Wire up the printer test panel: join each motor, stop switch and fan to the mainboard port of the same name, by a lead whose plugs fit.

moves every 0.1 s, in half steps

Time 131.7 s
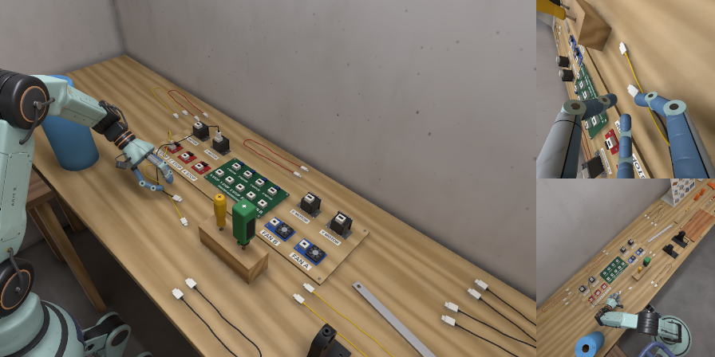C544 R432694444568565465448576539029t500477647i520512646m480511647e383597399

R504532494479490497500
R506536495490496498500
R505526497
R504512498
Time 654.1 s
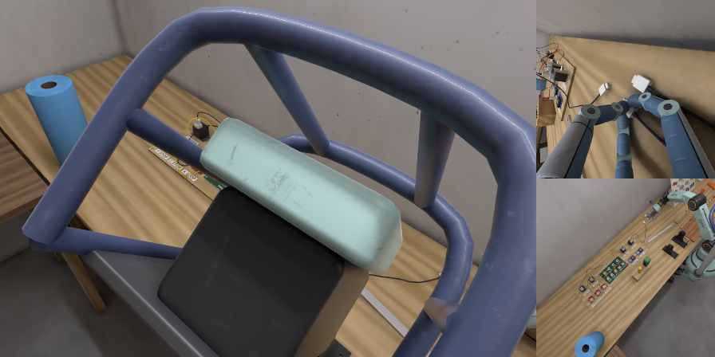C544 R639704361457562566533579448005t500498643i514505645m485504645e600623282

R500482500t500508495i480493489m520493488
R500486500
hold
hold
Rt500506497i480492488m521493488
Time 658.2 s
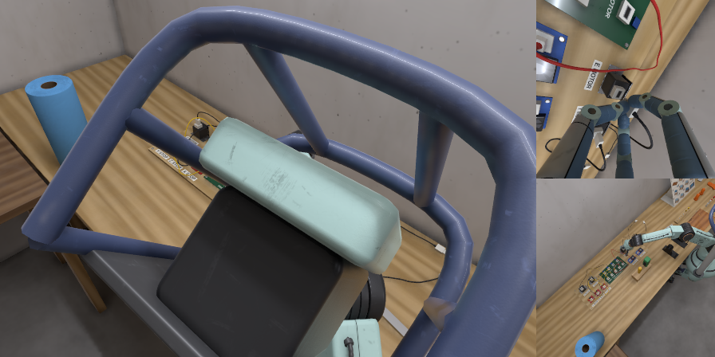C544 R537683428529587540564451559005t500498644i514505644m486505645e531622316

R502514499
Rm525495485
hold
Ri476495486
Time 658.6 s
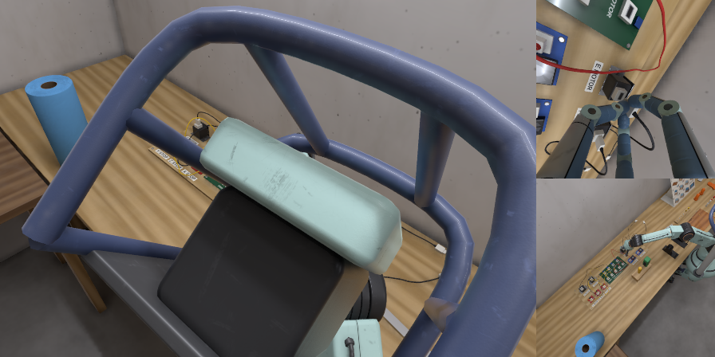C544 R537684428529587540564451559005t500498644i514505644m486505645e531622316

hold
hold
hold
hold
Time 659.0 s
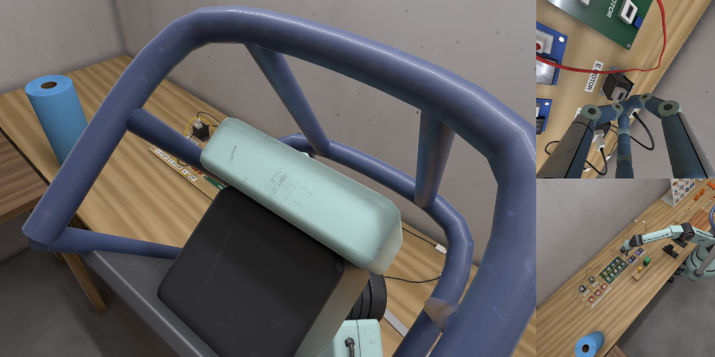C544 R537684428529587540564451559005t500498644i514505645m486505645e531622316

hold
hold
hold
Rt500502499
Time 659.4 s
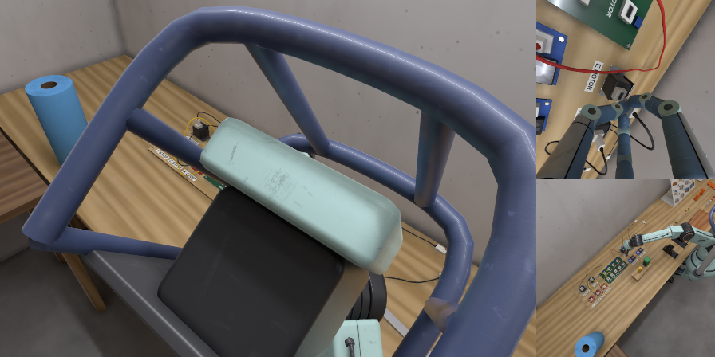C544 R537684428529587540564451559005t500498644i514505645m486505645e531622316

hold
hold
Ri476495485
R500502500
R500508500
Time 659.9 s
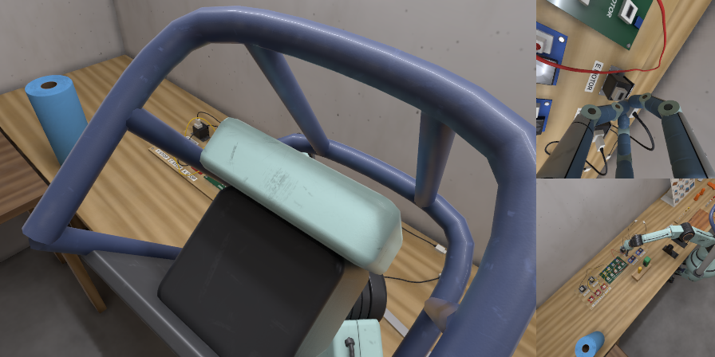C544 R537684428529587540564451559005t500498644i514505644m486505645e531622316

R500512500
R500512500
R501512502
R501508502
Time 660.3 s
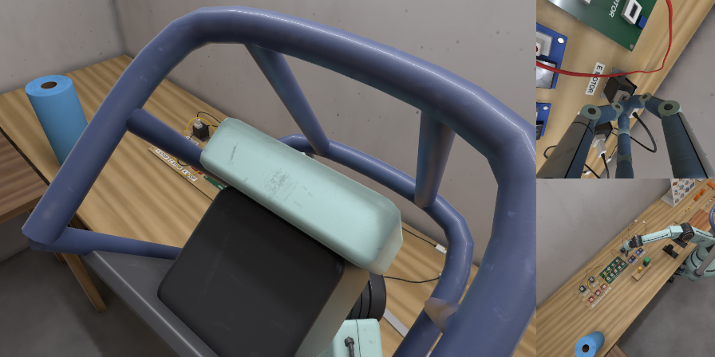C544 R537687428529587540564451559005t500498644i514505644m486505645e531623317

R500504500
R500502500
R500504500
R500506500
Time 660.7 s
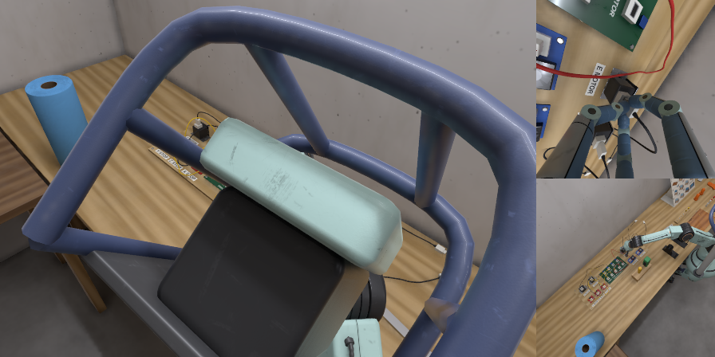C544 R537687428529587540564451559005t500498643i514505644m486505645e531623317

hold
hold
hold
R499504498502500499500
R499506498506500495500
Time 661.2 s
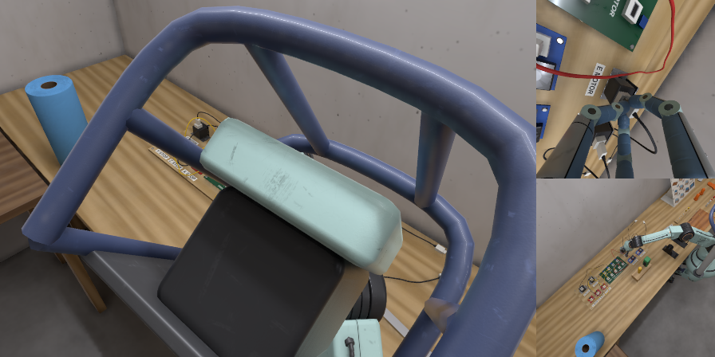C544 R537687428529586541564450559005t500498643i514505644m486505645e531622316

R499506498507500492500
R500506500495500503500
R502504504486500513500
R501508502497500503500
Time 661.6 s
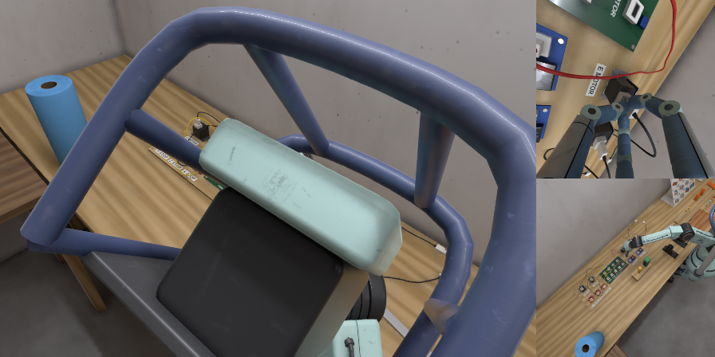C544 R537688428528587540564452560005t500498643i514506644m486505645e532624317

R499510498510500489500
R497508499506500493500
R500506500497500503500
R501506502
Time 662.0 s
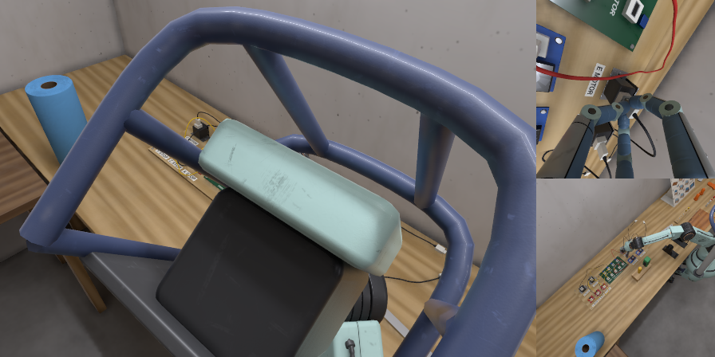C544 R537688427531585543563448558005t500498643i514506644m486505645e531622316

R501506502496500502500
hold
Ri476493486
hold
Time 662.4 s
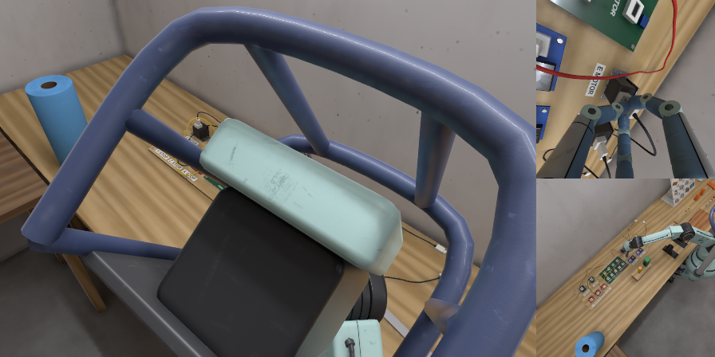C544 R537688428530586542563449559005t500498643i514506644m486505645e531622316

R500508500500500500500i476493485m525495484
R498510501505500496500m526495484
R497512499507500492500
R501510502495500503500
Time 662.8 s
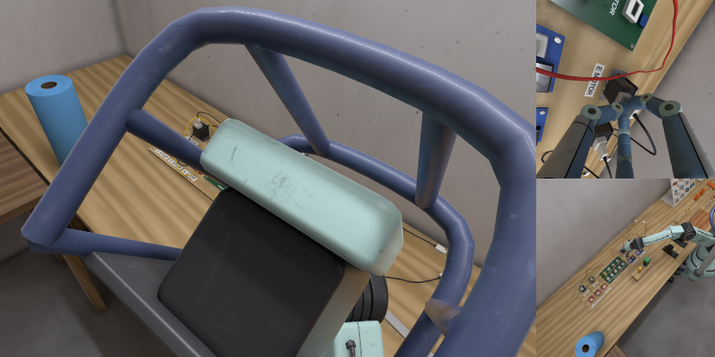C544 R537688427533583545562446557005t500499643i514506644m486505644e531621315

R504508505484500514500
R502510504495500504500
R497514499512500488500
R494514496512500488500
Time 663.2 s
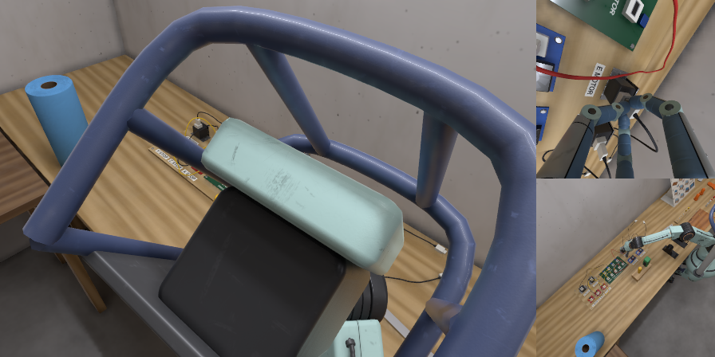C544 R537688427532584544562446557005t500499643i514506644m486505644e531621316

R497512499
hold
hold
hold
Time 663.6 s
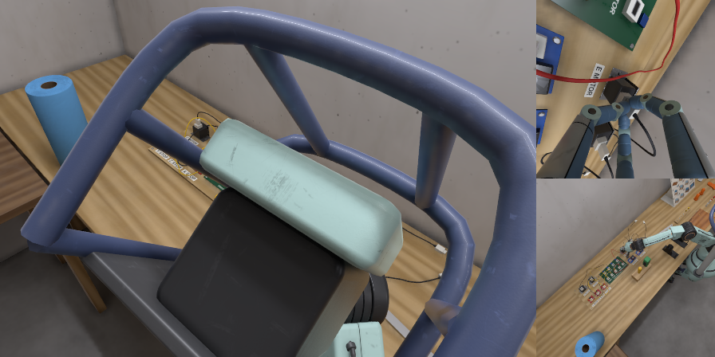C544 R537688427534582546561444556005t500499643i514506644m486506644e531620315

hold
R502510504491500509500
R505508506482500517500m525494484
R503512505490500507500
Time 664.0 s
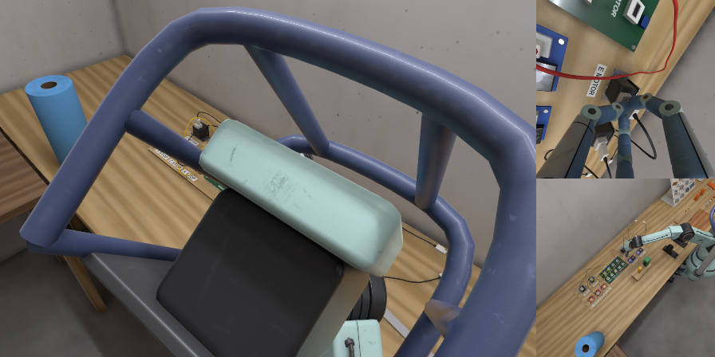C544 R537688428528587540565452559005t500499643i514506644m486505644e531623317

R498516501508500490500
R497514497
R501510502497498503500
hold
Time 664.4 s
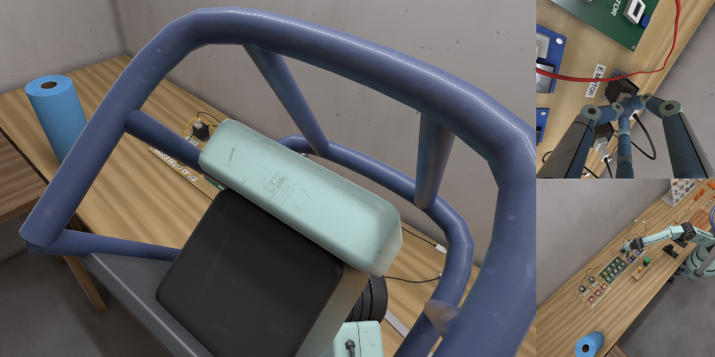C544 R537688427531585543563448558005t500499643i514506644m486506644e531621316

R502508504495500504500
hold
hold
hold
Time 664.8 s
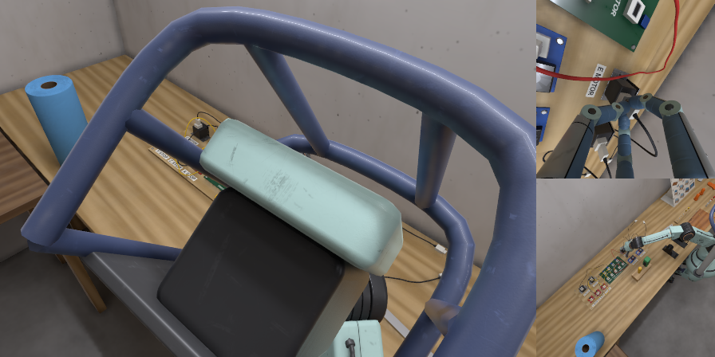C544 R537688427530586542563449558005t500499643i514506644m486506644e531622316

R502508504494500505500
R504510505487500510500
R501512502496500502500
R497516499512500488500
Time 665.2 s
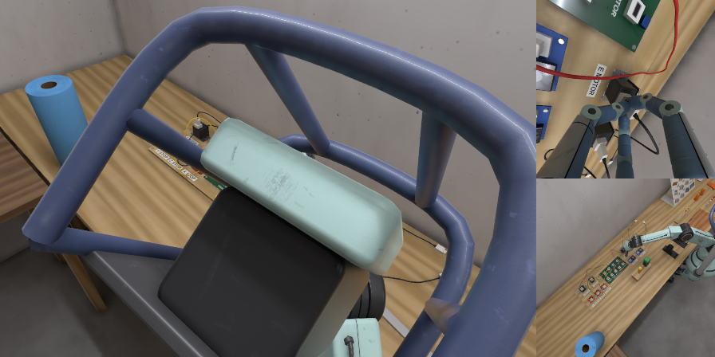C544 R537688428529587541564451559005t500499643i514506644m486506644e532624318

R497512499505500496500
R502508504488500512500
R504510505492500506500
R500514500510500489500
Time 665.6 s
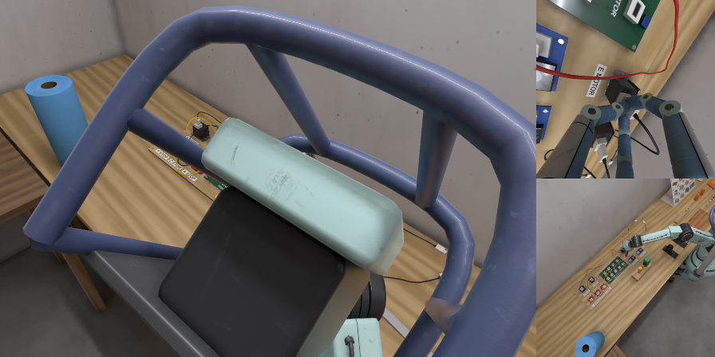C544 R537689428529587540564451559005t500499643i514506643m486506644e532624317

R497514497509500491500
R498510501497500503500
R502508504492500506500m525493485
hold
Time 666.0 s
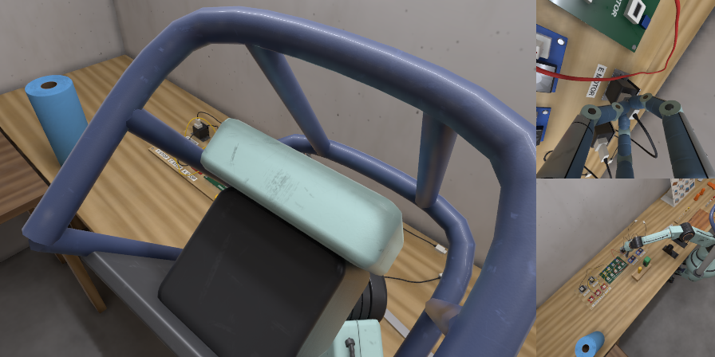C544 R537689427530586541564450559005t500499643i514506643m486506644e531623316

hold
hold
R501510502500500500500
R501512502505500496500
R500514500509500491500
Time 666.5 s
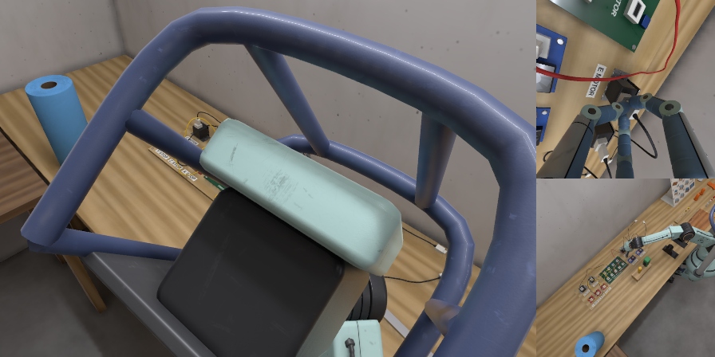C544 R537689427531585543563448558005t500499643i514506643m486505644e531622316

R501512502500500500500
R503508505485500511500
R502510504492500506500
R500514500509500491500
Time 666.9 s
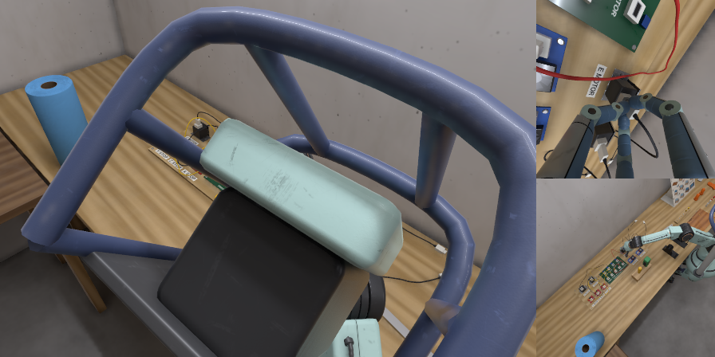C544 R537689428529587541564451559005t500499643i514506643m485505644e531623317

R500514500505500496500
R502510504487500510500
R503508505489500510500
R501512502501500497500
